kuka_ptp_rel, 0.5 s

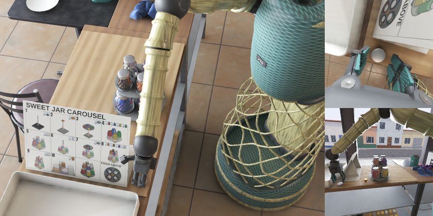R joints 120 -8 32 81 -45 -47 -83, 820 111 870, 11 -8 -99, -67 -74 -1, 60. Torso joints 628. Base. Camera 1120 879 2388, -28 -53 -80, -87 50 -3

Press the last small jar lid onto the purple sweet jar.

PTP_REL {A1 -2.42, A2 -0.88, A3 -1.37, A4 -1.05, A5 -0.63, A6 1.83, A7 0.39}
